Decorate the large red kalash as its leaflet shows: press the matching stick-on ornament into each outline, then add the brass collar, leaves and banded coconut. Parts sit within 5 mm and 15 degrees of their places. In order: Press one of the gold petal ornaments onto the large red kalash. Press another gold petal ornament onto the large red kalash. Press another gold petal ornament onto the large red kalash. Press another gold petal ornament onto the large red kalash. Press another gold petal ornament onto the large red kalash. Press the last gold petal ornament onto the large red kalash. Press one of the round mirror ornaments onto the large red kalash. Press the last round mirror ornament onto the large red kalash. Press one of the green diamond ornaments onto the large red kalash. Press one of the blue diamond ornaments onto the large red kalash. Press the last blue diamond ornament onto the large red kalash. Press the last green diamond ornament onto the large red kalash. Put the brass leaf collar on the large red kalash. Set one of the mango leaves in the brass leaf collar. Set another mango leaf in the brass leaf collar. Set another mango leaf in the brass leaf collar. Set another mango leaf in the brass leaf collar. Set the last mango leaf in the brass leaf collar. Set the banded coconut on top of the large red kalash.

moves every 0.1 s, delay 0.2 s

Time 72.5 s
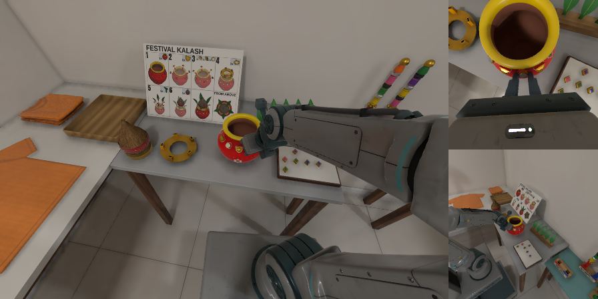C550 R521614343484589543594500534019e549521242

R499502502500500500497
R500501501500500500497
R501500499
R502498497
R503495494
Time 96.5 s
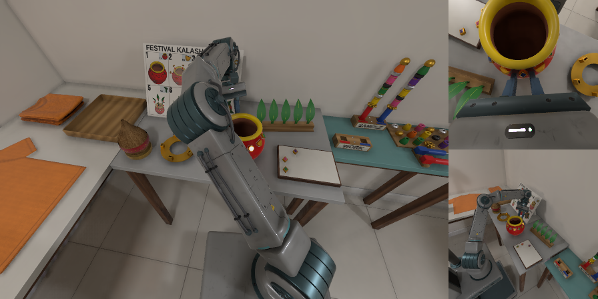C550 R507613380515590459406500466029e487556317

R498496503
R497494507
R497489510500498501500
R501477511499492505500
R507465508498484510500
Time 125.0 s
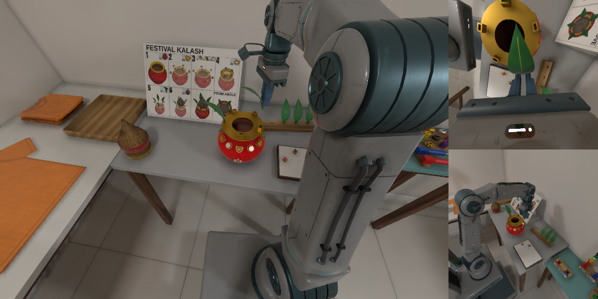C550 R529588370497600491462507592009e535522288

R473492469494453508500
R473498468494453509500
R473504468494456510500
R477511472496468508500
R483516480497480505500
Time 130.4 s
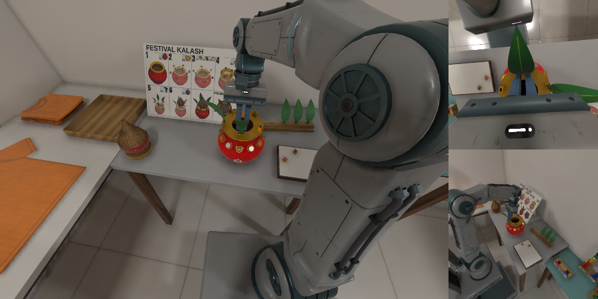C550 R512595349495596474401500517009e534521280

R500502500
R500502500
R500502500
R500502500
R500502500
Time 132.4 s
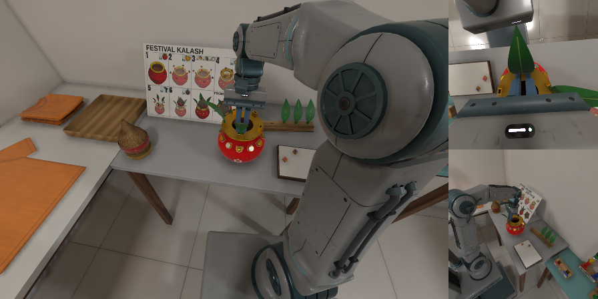C550 R512597349495596473401500517009e534521282

hold
hold
hold
R500500500500500500514
R500500500500500500510
hold
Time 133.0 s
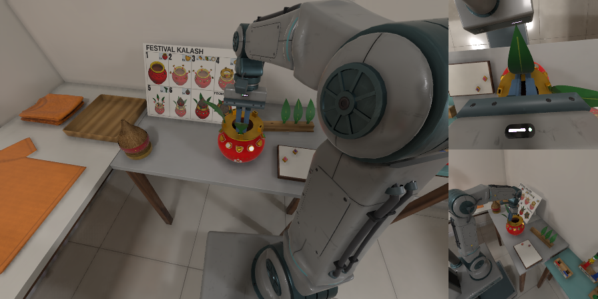C550 R512597349495596474401500517011e534521281

hold
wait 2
R501497501
R502487504
R506479510501505499500
R518479520502518495500
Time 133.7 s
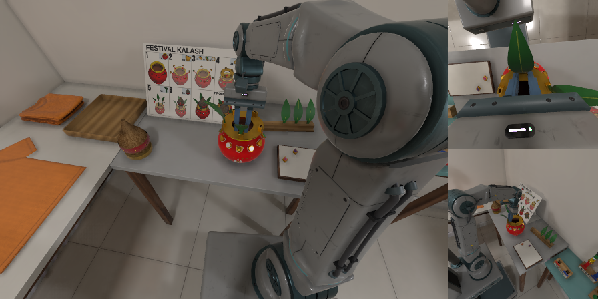C550 R512596349495596474401500517019e534521281

R528486526504531492500
R533496528505540490500
R532503525505544490503
R531509524505546491500
R531511524506547492500
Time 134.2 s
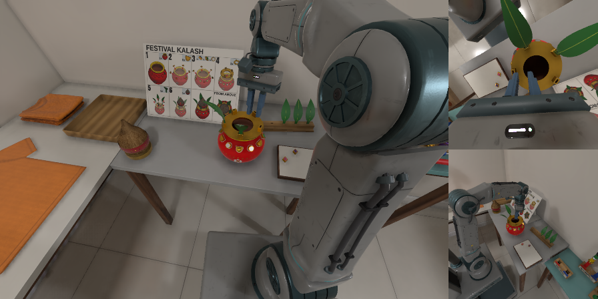C550 R524589361496598482424509564022e535522285

R531512523506547493500
R530513523506547494500
R529515523506547495500
R529516522507547496500
R528518522507547498500
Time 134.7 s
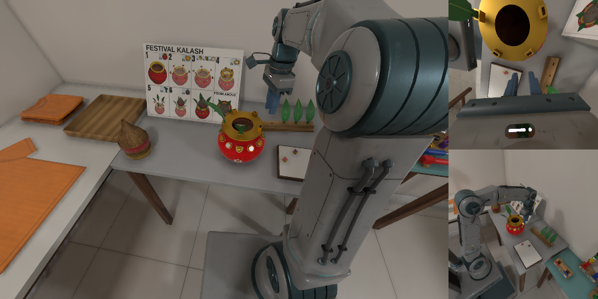C550 R540596373497600495497505600022e536523290

R527519522507547500500
R527520522507547501500
R526521521507547502500
R525523520507547503500
R523526520507546504500e496507517
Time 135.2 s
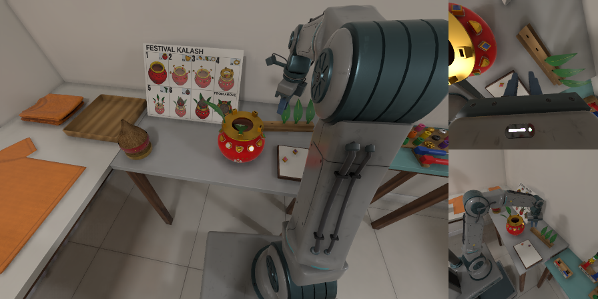C550 R553605384499600508571495570022e537525296

R521528520507546505500
R517531518507541505500
R514530514505530504500
R508525510503517503500
R503515505
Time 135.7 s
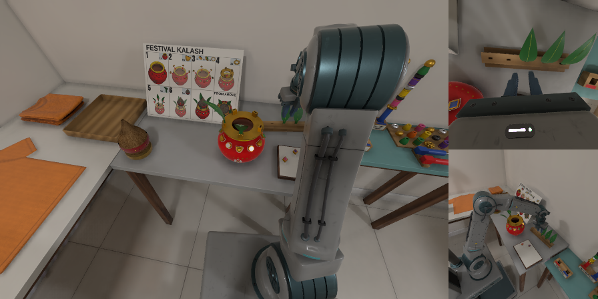C550 R563620393500598519600499505022e536529305

hold
R500500500501500500500
R500499500
hold
R500506502
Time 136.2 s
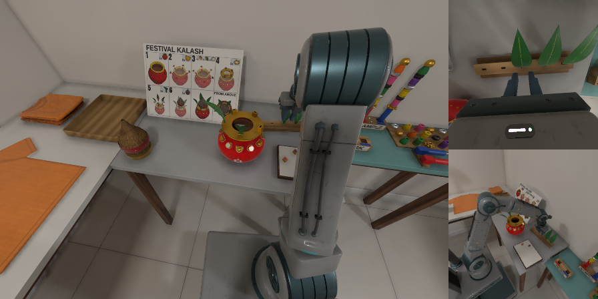C550 R564624394500598521600500499022e536530307

R500517504
R500522505
R501521505500501500500
R500513503
R500506501500500500478
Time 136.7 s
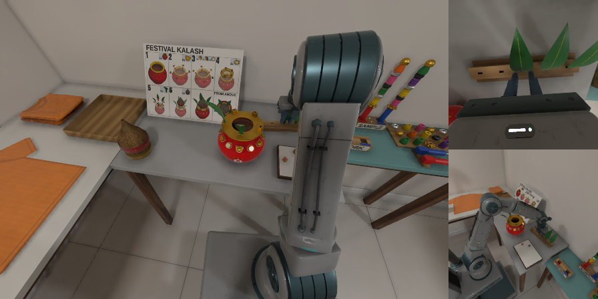C550 R564630396500598521600500499022e536532310

hold
R500500500
hold
hold
hold
hold
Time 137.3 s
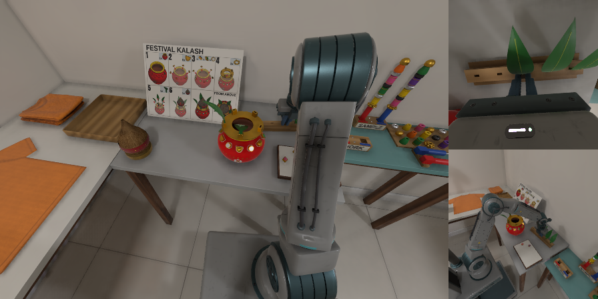C550 R564632396500598521600500498009e536533313

R500491500
R499479500
R491465496500498500500
R479457491500494500500
R466453486501491500500
R456454482501488500500
R450458479501486501500
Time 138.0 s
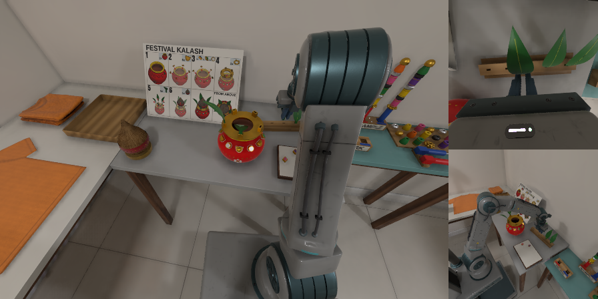C550 R560620395500598521600500502009e535529306

R447461478501486501500
R447464478501486501500
R445466477501486500500
R444469476501486501500
R443473476501486501500
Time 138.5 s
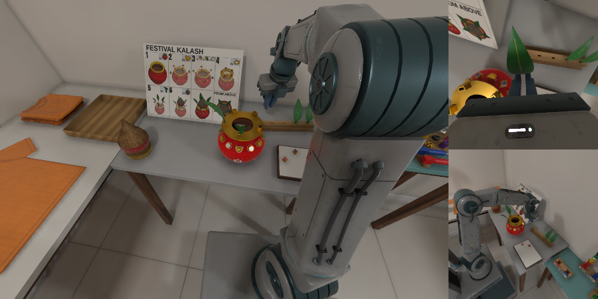C550 R533598384493597523596500527009e534521283

R450483480501489501500
R461495484501494500500
R477502490500497500500
hold
hold
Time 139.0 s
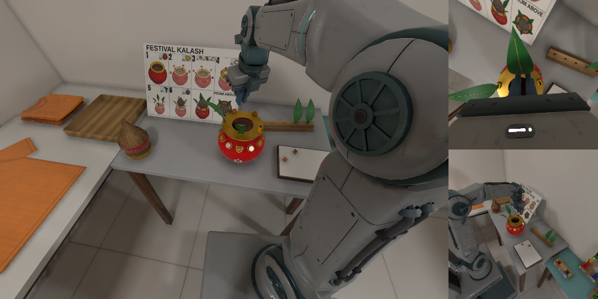C550 R511589374489597523590500543009e535520275

hold
hold
R500501500
R500503501501501500500
R500505501
R501506501
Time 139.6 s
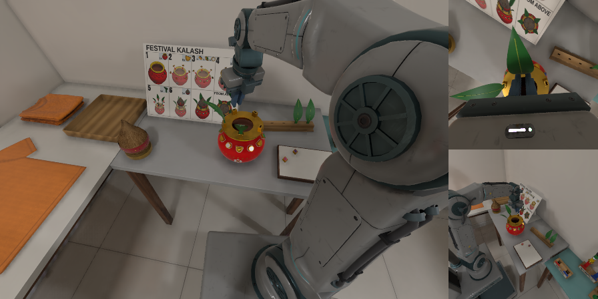C550 R508589373489597523590500544009e534520275

R501506501
R501506501
R500506500
R500506500
R500506500
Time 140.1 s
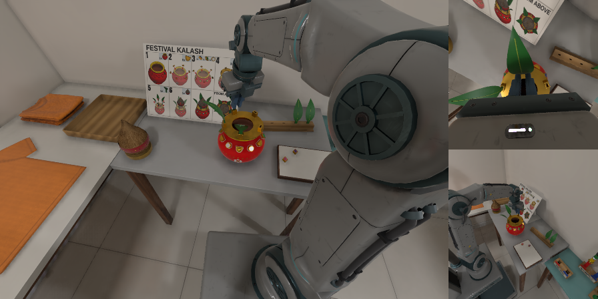C550 R509592373489597524590500543009e534520276

R500505500
R500505499
R500506500
R500505500
R500503500
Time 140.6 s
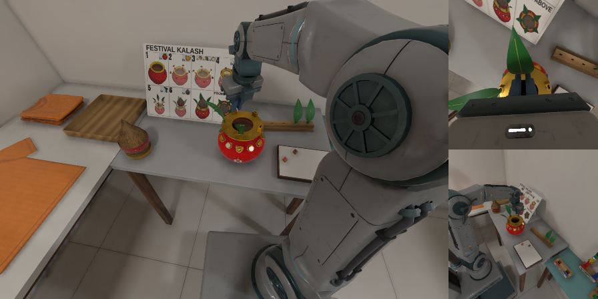C550 R508595373489597524590500543009e534520276

hold
hold
R501500500500501500515
R501500500500501500510
R500500500500500500500
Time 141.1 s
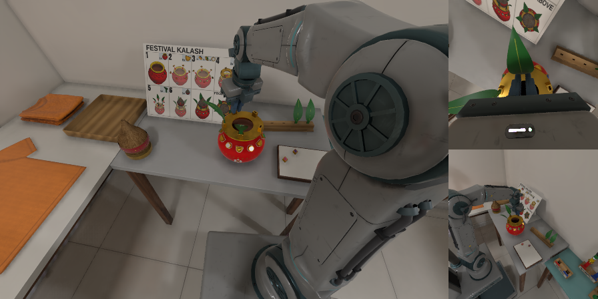C550 R508597373489597524590500543009e534520276

hold
hold
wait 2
R502492498
R505481496
R520476499500502500500
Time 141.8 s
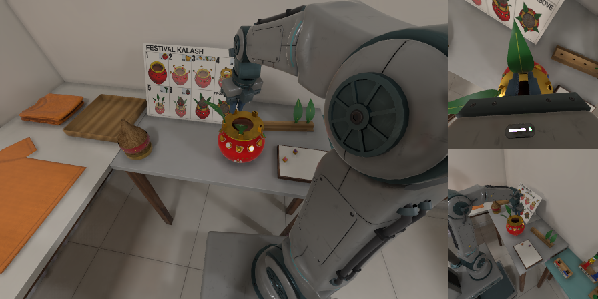C550 R508596373489597524590500543019e534520276

R540482504499505500503
R555495511498508500500
R561505514498510500500
R561515517498511500500
R561520518499512499500
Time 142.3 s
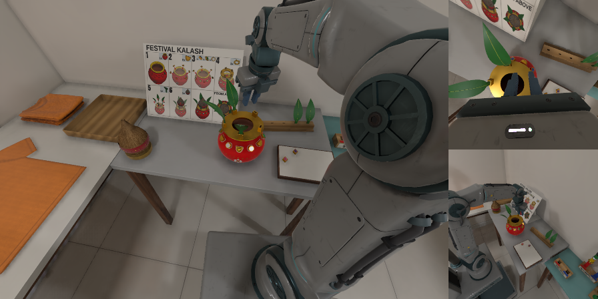C550 R522589374490597523593500537022e536520274

R559524519499512499500
R558526519499512499500e498508533
R556530519499512500500
R553533520499511499500
R549539519500511499500
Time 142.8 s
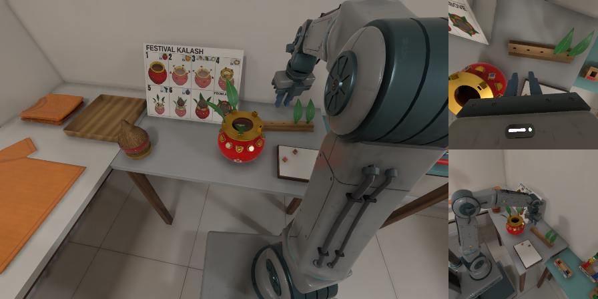C550 R555600384496597522599501516022e536523291

R544543519500511499500
R531541515500508500500
R518534512500505500500
R507521506
R502509502
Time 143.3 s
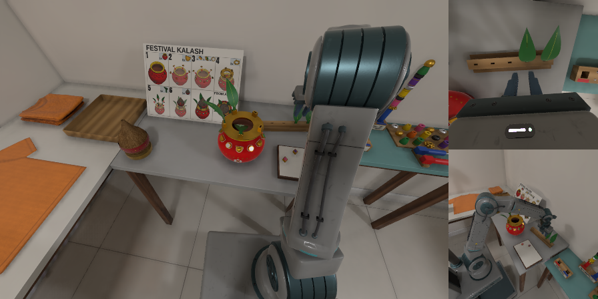C550 R576620393500598521600500499022e540531309

hold
hold
hold
R500500500
R499500500
hold
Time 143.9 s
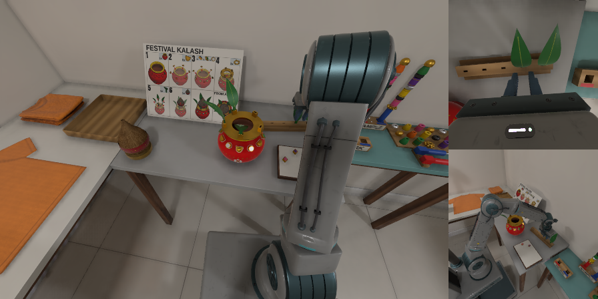C550 R577624394500598521600500498022e540532310

hold
hold
R500509503
R501519505
R501524506
R501519504
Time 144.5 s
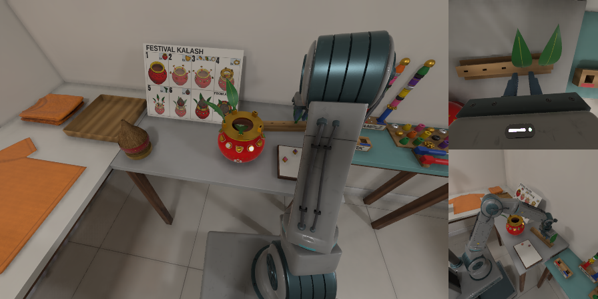C550 R577626395500598521600500498022e540533313

R500511502
R500504501500499500478
hold
hold
hold
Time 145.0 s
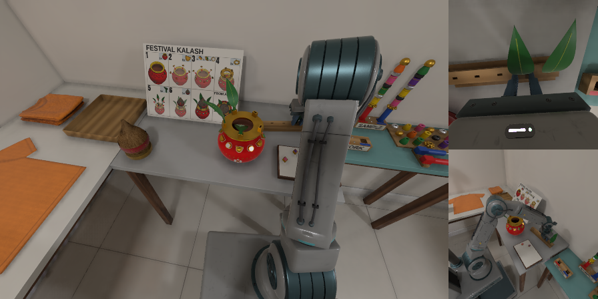C550 R577632397500598521600500499009e541535315

hold
R500500500
R500498500
R500490500
R499479499500502500500
R492467494499509500500
R484461487497518501500
R475460481495530502500
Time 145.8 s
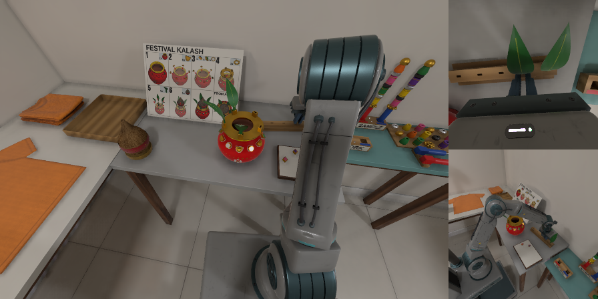C550 R577627396500598521600500497009e539533312

R471464477495539502500
R467468474495543501500
R466470472495544500500e478490473
R465472472496545499500
R464474472497545498500
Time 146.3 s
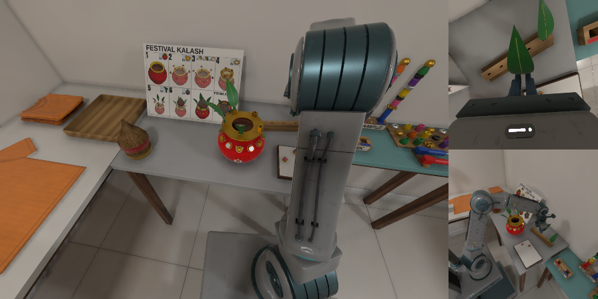C550 R563609386507599512581501442009e529526298

R464474471498545497500
R464475471499545496500
R462477471499545495500
R461478470500544494500
R461480469501543493500
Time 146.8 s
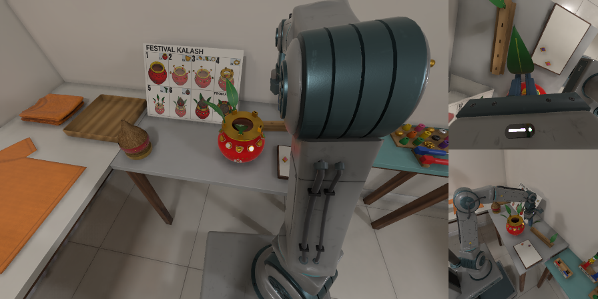C550 R547597373515599501525497403009e525523287

R462484469501540492500
R467493475501529494500
R475502482501517497500
R487504490500507499500
R495502496
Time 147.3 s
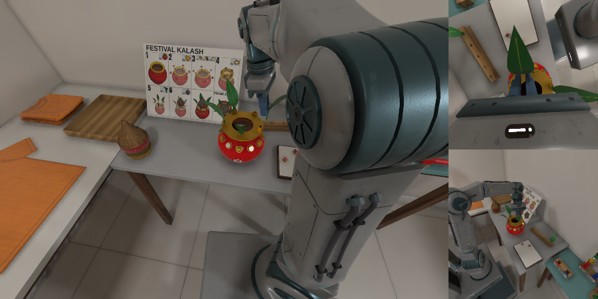C550 R528588357523597489455500411009e526521277

hold
hold
hold
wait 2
R500502500
R501505500500500501500
